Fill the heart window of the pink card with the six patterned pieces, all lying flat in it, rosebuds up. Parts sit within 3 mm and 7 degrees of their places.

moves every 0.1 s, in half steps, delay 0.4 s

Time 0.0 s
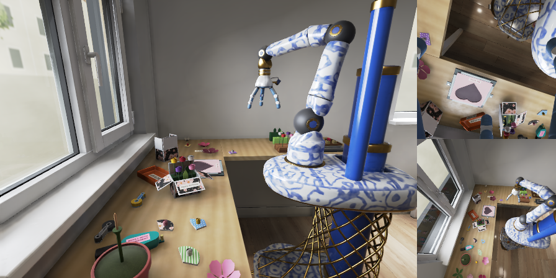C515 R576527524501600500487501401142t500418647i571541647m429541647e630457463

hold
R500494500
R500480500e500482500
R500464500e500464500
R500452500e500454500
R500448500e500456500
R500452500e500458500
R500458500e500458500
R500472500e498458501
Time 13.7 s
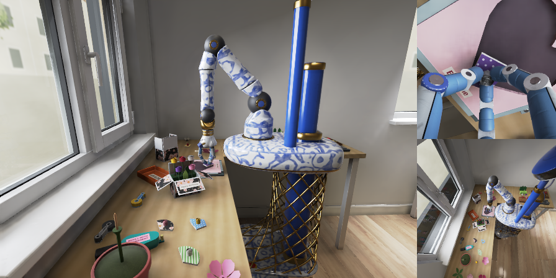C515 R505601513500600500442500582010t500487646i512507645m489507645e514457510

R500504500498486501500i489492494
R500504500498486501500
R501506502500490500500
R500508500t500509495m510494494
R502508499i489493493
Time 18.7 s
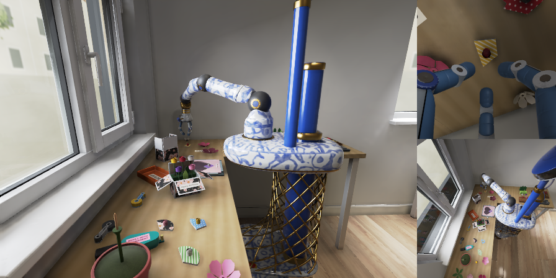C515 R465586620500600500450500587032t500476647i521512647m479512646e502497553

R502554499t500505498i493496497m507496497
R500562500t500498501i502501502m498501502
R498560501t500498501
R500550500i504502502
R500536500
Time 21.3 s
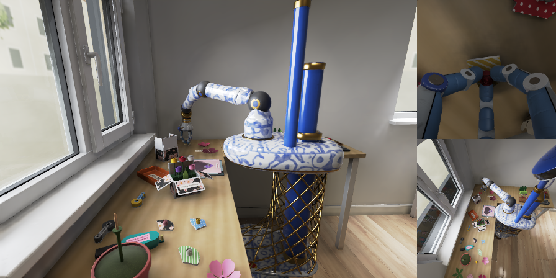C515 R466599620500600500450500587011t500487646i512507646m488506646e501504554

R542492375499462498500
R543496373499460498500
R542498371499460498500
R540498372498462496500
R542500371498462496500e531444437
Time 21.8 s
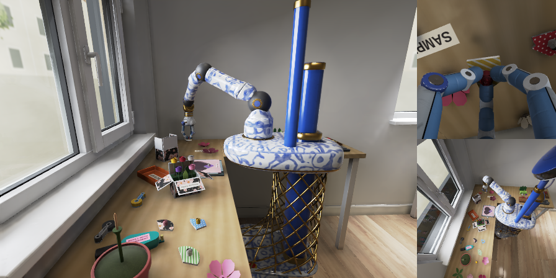C515 R473590597499600501430499571011t500487646i512507646m489506646e502479537

R543502373499462498500e533450443
R541502373499462498500e536454448
R541502373497462499500e537460452
R541504373497462499500e536466453
R541504373499462498500e534470454
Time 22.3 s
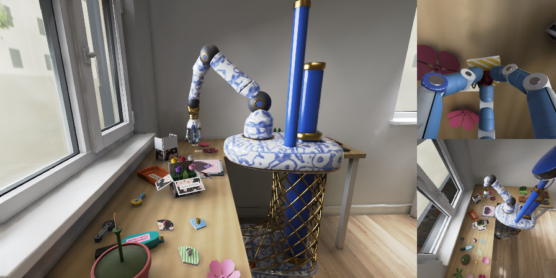C515 R484589564499600501409499542011t500487646i512507646m489506646e510462520

R537510384499466498500
R534522396499472498500
R525536425497480499500
R513546461497490499500
R503544488
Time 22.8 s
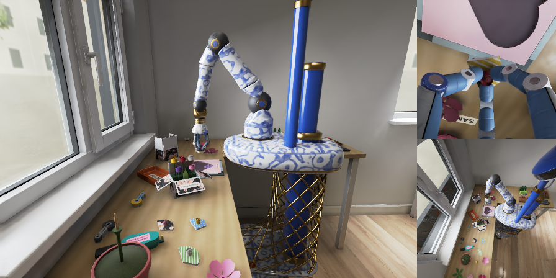C515 R495590531499600501400499510011t500487646i512507646m489506646e519453508

R499532498
R500518500
hold
hold
hold
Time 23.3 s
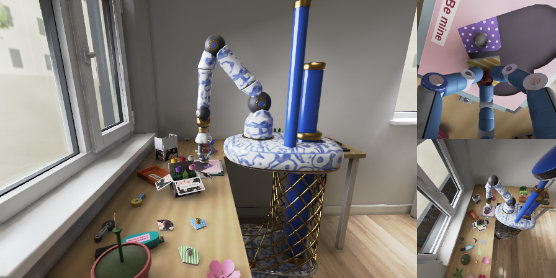C515 R498600521500600500400500501011t500487646i512507646m489506646e513458512

R500500500
R500504500499504498500
R498506501501508497500
R498508501501508497500
R501510502500504500500
R503508501
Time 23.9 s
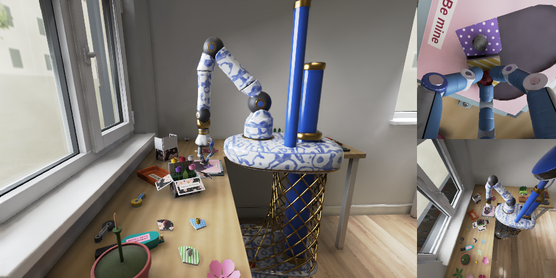C515 R498601521500600500400500502011t500487646i512507646m489506646e512459513

R505504502
R504502500
R503504501
hold
hold
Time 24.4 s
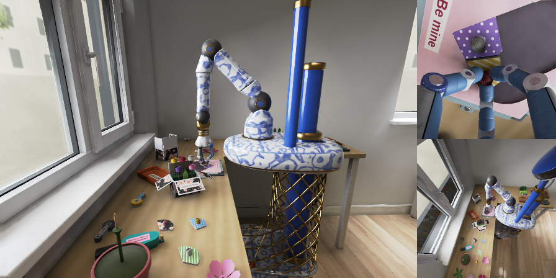C515 R499603521501600500400501505011t500487646i512507646m489506646e511460514

R500500500t500512494i485491491m514491492
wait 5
R500498500t500508496i490494495m509494495
Rt500502499i497499499m502499499
R500498500t500499500i501500500m499500500
R500498500t500499500i501501500m499501500
R500496500t500498500i501501500m499501500
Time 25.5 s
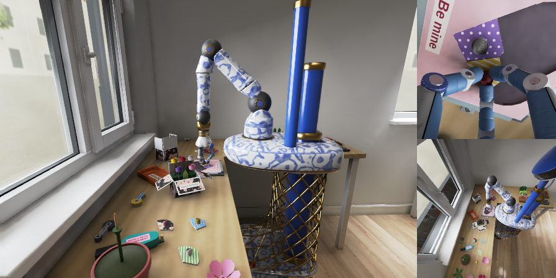C515 R499604521501600500400501505011t500487646i512507646m488507646e511460515

R500496500t500498500i502501500m498501500
R500496500t500493500i506503500m494504500
R500494500t500493500i507504500m493504500
R500486500t500494500
R499474498
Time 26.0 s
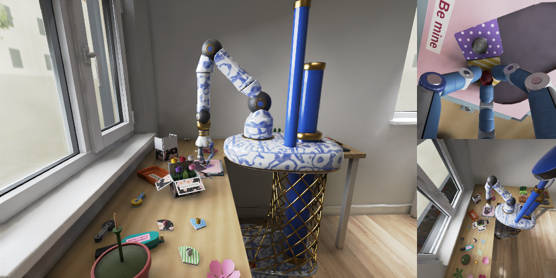C515 R499603521501600500400501505016t500484646i514508646m486508646e511460514

R499452494
R497432484
R490420458
R483416429500502500500
R481418405499504498500
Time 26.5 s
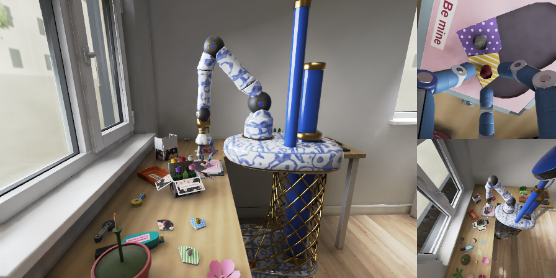C515 R499597521501600500400501505032t500476646i521512646m479512646e516456509

R485420395499504498500
R489422390
R497424392500502500500
R501428387500504500500
R504438384
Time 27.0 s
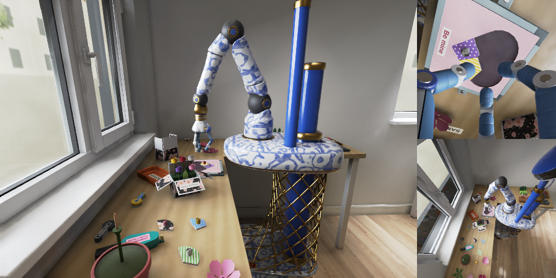C515 R495576502501600500400501507032t500476646i521512647m479512646e537445491

R504460375499504498500
R504482369
R499496364498504501500
R496502366498504501500e492522425
R496514366
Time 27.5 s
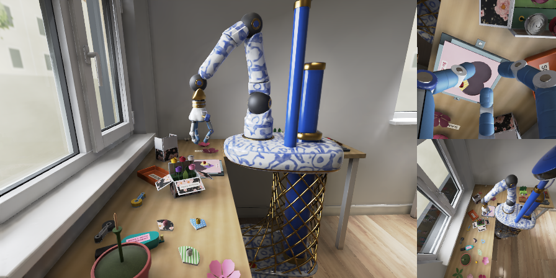C515 R496559473501600501400501510032t500476646i521512647m479512646e552441490

R493526365498502501500
R493534369498504501500
R494538371
R493540369496502502500
R493540369496504502500
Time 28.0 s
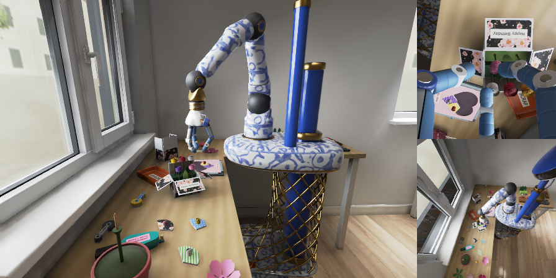C515 R495562438501600501401500513032t500476646i521512647m479512646e549447470

R494540371e487574420
R494540371498502501500e489582424
R494540371498502501500e485590430
R494540373
R494540382496502500500
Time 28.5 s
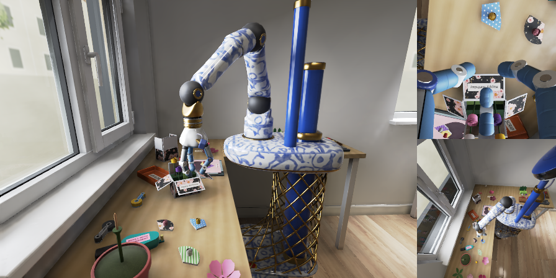C515 R494571404501600501401500516032t500476646i521512647m479512646e545464448

R494536395
R494534419496502502500
R497532442
R499526463
R499518478
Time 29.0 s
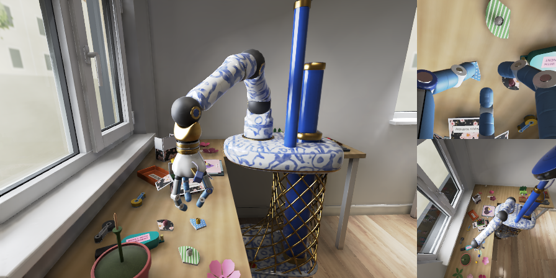C515 R492581373501600501402500518032t500476646i521512647m479512646e539489432

R498508490
hold
hold
R500500500
R500502500t500502500i498499500m502499500
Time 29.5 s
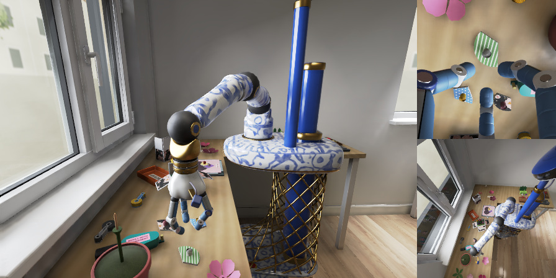C515 R492586364500600500402500519032t500476646i521512647m479512646e536502429

R500508500i496498499m503498499
R499518503t500508497i489494495m511494495
R500538504t500501499i497499499m502499499
R502554504t500505498i493496497m507496497
R501562502t500497502i505503503m495503503
R501562502
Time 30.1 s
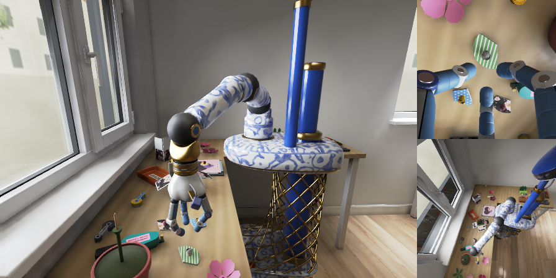C515 R492588364500600500402500519023t500479645i517510645m483510645e536503429

R501550502
R501536502
R500524500
R500514500
R500506500
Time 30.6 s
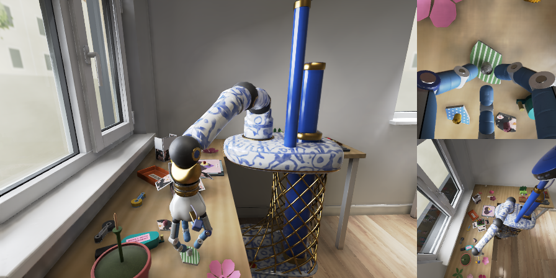C515 R492603365500600500402500519026t500479646i518511646m482511646e535511428

R500502500
hold
hold
Rt500502500i498498500m502499500
Rt500505500i496497500m504498500
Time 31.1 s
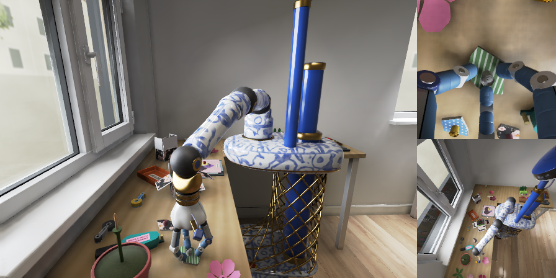C515 R492607365500600500402500519027t500478646i519511647m481511647e534514428

Ri496497500
Rt500505500i495498500m504497500
Rt500504500i496498500m504497500
Rt500502499i496498498m503498498
Rt500508496i489494494m511494494
Rt500512494i484491490m516491491
R500498500t500514493i481490489m519490489
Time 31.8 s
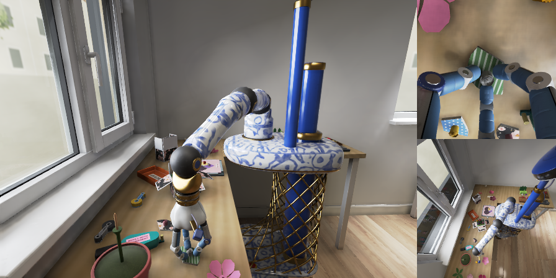C515 R492607365500600500402500519016t500484646i514508647m485508647e534514428

R500488500t500515492i480489487m520489487
R501474502t500514492
R499450503i481489488m519490488
R500430509500496500500t500513493i482490489m518490489
R498418538500488500500
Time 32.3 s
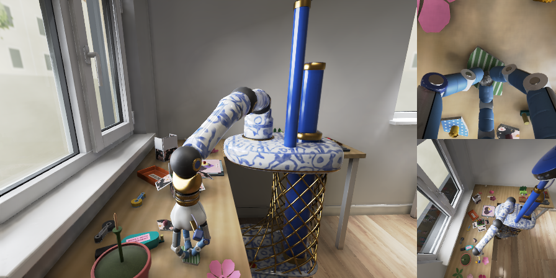C515 R492606365500600500402500519010t500487645i511506645m488506645e534513428

R498418572502482499500e526382528
R498426602502476499500
R497440618502470499500
R497448627502466499500
R497448629502466499500
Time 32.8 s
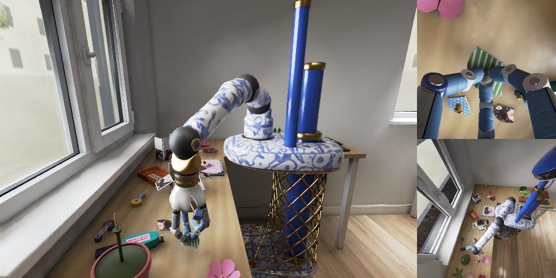C515 R492591370500600499401500513010t500488645i511506645m488506645e538493431

R497448627502468499500
R497450627502466499500
R497450627504466498500
R496450625504466498500
R496452625502468499500e517446580
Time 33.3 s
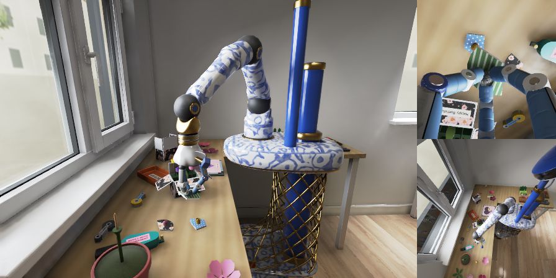C515 R491576401500600499401500485010t500488645i511506645m488506645e541464449

R496454630502466499500
R497466633502466499500
R496480636503466501500
R496492636504466500500
R494498637504466498500
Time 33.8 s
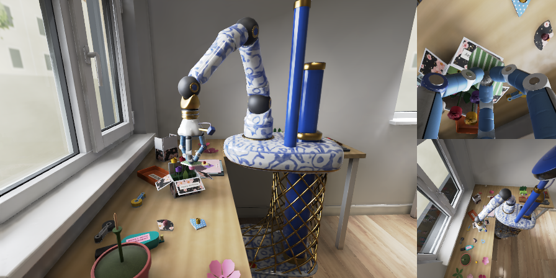C515 R490563433500600499410499456010t500488645i511506645m488506645e544448472

R494506635502468499500
R492514636502468499500
R490534628503466501500
R490558621503466501500
R490574617503466501500
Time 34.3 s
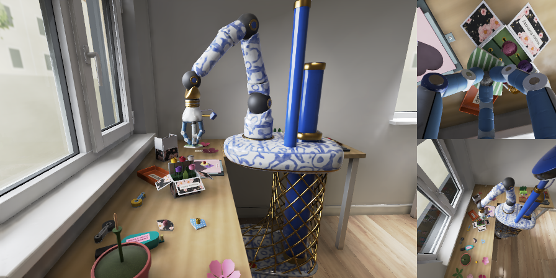C515 R489559468500600499428500431010t500488645i511506645m488506645e547442490

R493578613503466501500
R497580614503466501500
R502580609503470501500
R505582597503476501500e421544554
R506580574503482501500
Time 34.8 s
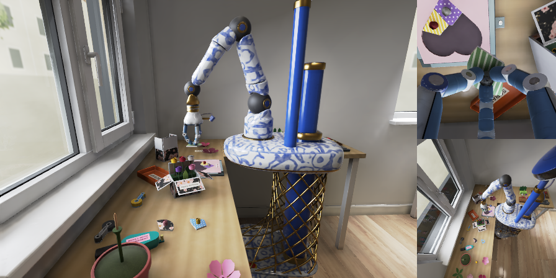C515 R487572500500600499452499412010t500488645i511506645m488506645e534445496

R503572545503490501500
R503560521500496500500
R501542506
R500526500
R500512500
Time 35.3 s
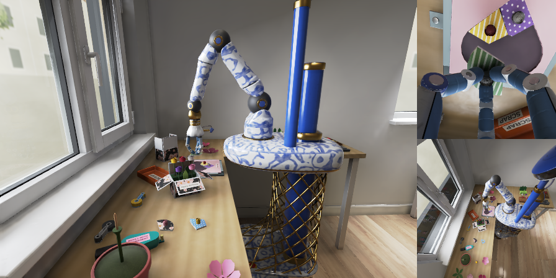C515 R488593523500600500472500404010t500488645i511506645m488506645e515456510

R500504500
hold
hold
hold
R500502500502498504500
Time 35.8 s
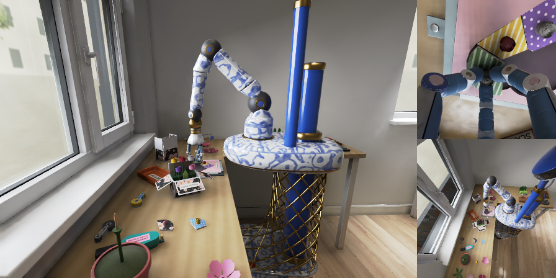C515 R488601524500600500473500404010t500488645i511506645m488506645e510461514

R501504502503496505500
R499506503
R498508501
R499510503
R501508502
R501504502
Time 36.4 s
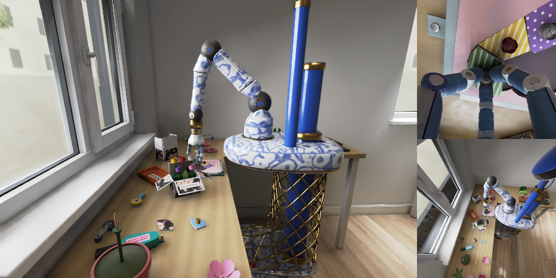C515 R488602525498600501475500403010t500488645i511506645m488506645e510461515

hold
hold
Rt500506497i491494495m509495495
R500498500t500500499i499500500m501500500
Rt500499500i501500500m499500500
R500498500t500499500i501501500m499501500
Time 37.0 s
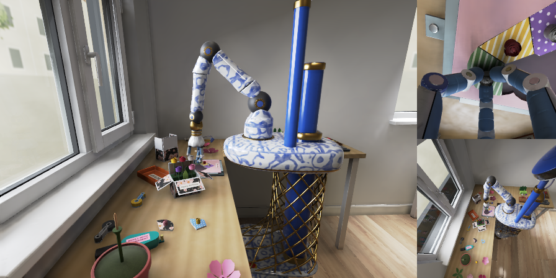C515 R488604525498600501475500403012t500487645i512507646m487507646e509462516

R500496500t500499500i501501500m499501500
R500494500t500498500i502501500m498501500
R500494500t500492500i508504500m493504500
R500494500t500492501i507504500m494504500
R500488500t500494501
R500476500t500497501
R500456496500502500500
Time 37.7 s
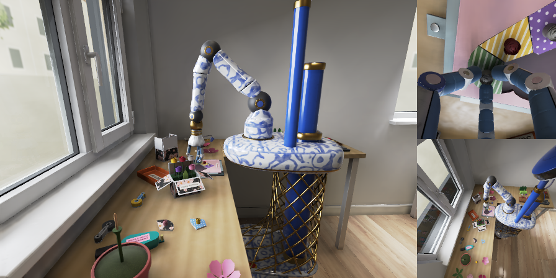C515 R488603525498600501475500403020t500482646i516509646m484509646e509461515

R499438487500506500500
R496426462500516500500
R491420436499530498500
R486422412499542498500
R485424399497550499500
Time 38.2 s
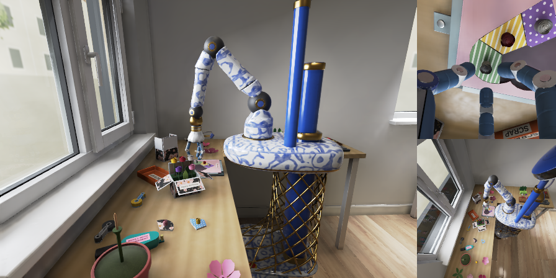C515 R487594524498600501473500404031t500476647i521512646m479512646e516455511

R485428395497552499500
R485428395497554499500e562482452
R485430395497554499500
R485434390497554499500
R483452387499554498500
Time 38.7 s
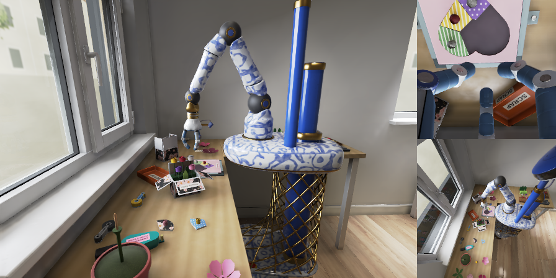C515 R484574502498600501440500420032t500476647i521512646m479512646e534446493

R480470379499554498500
R479486373498554501500
R482496374498554501500e494526430
R482500374497554499500e493534422
R481504372497552499500
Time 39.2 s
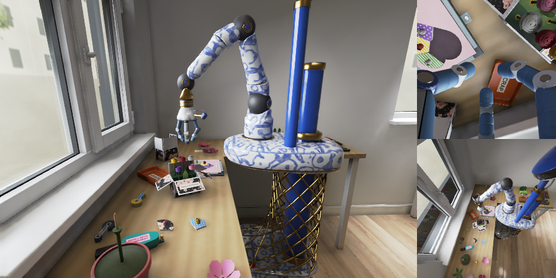C515 R480559473499600501409500458032t500476647i521512646m479512646e543445483

R482510374498554501500
R481520377498554501500
R482540383496554502500
R482558389496552502500
R484568393498552501500
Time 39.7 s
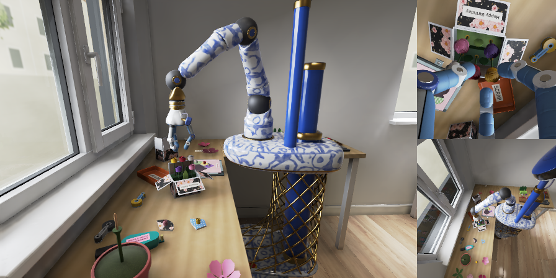C515 R476560440500600502400500506032t500476647i521512646m479512646e541454463

R483570396498550501500e483590429
R484566408496544502500e484586441
R487560420496534502500
R490548441498520501500
R492540458498510501500
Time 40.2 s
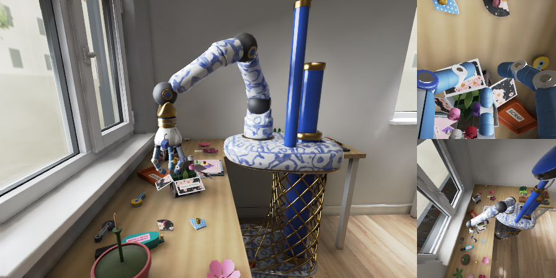C515 R472573411501600502414500551032t500476647i521512646m479512646e536474443

R495530476
R496520486
R497510495
R497504499
hold
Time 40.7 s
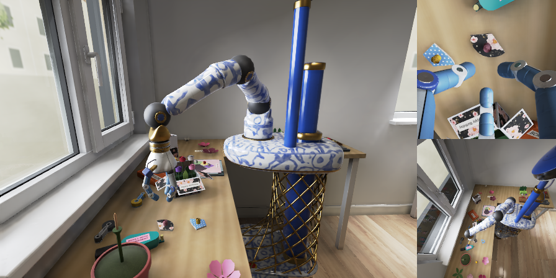C515 R470585396501600501424500565032t500476647i521512646m479512646e532489436

hold
R501508502t500502500i498499501m501499501
R501518502t500503499i497498499m503499499
R499538503t500508497i491495496m509495496
R499552503t500501500i499500500m501500500
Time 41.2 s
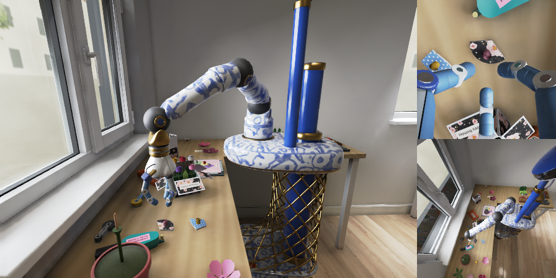C515 R469587395500600500424500565032t500476647i521512646m479512646e532491435

R501562502t500498501i502501501
R503560501i504502502
R501550502
R501538502
R500524500
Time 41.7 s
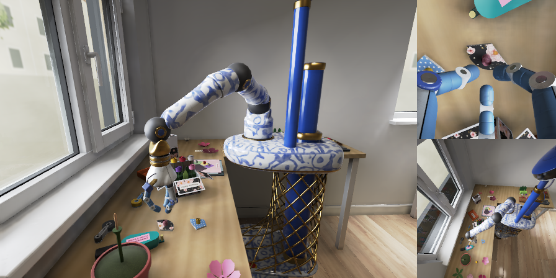C515 R470597396500600500424500565024t500480646i517510646m483510646e530496434

R500516500
hold
hold
hold
Rt500504500i496498500m503498500
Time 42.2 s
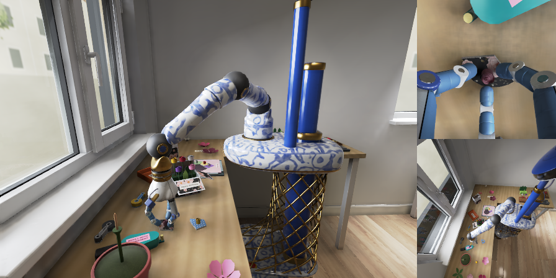C515 R470607396500600500424500565027t500478646i519511646m481511646e528501433

hold
Rt500505500i496498500m504498500
Rt500505500i496498500m504498500
Ri496498500m504498500
Rt500501500i499499500m501499500
Rt500508496i489494494m510494494
Rt500515491i480488487m519489487
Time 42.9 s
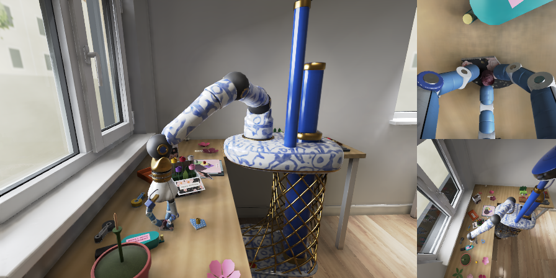C515 R470607396500600500424500565019t500483646i515509646m485509646e528501433

R500496500t500517490i478487484m522487485
R500484500i479488485m521488486
R501466502t500516490i478487484m523488484
R501446502500498500500t500515492i480489487m520489487
R502426514500486500500t500511494i484491490m516492490e518448510
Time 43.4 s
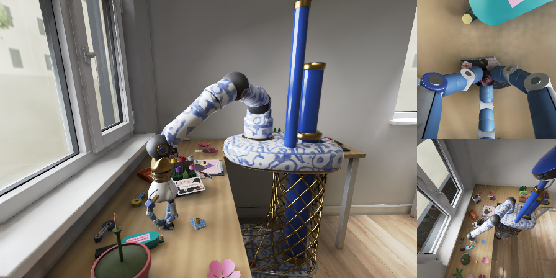C515 R470607396500600500424500565010t500487645i512507645m488507645e528501433

R504408533500466500500m517492490
R510406555500450500500t500513494i482490489m518491489
R512414574502440499500t500515492i480488486m521489486
R515424586502434499500t500517490i477487484m523488484
R516426587502430499500t500518489i477486483m524488483
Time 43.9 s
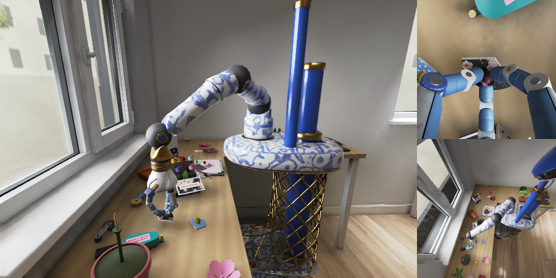C515 R470594398500600500420500559010t500487645i512507645m488506645e532489436

R515426590502430499500t500517490i477487484m523488484
R515428590502430499500
R515436594504430498500
R517450600504432498500
R518468606502432499500e517450571
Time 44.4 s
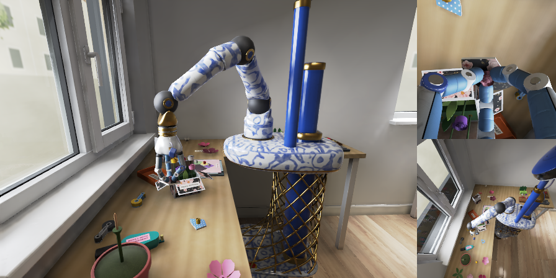C515 R473572417499600499400500507010t500488645i512507645m488506645e536465452

R517484613502430499500
R518496615502430499500
R518500615502430499500
R519500614503430501500
R519502614503432501500
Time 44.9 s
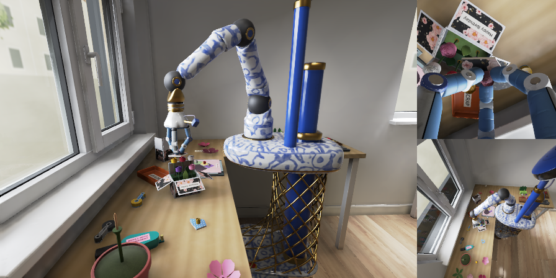C515 R478559443500600499415499447010t500488645i511507645m488506645e540450472

R518512611502432499500
R517530604502432499500
R514554593503432501500
R512576578503432501500m523489484
R510590570504430500500
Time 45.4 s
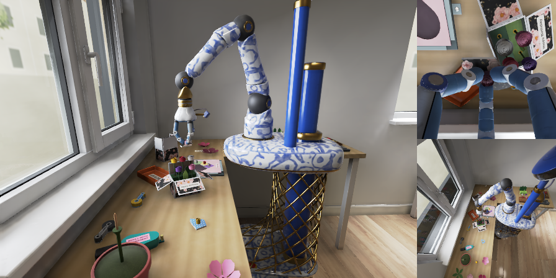C515 R482559473499600499462499408010t500488645i511507645m488506645e542443489

R511594567503432501500
R512594560502438499500
R508590547500452500500
R505580531501468502500
R503564516501486502500
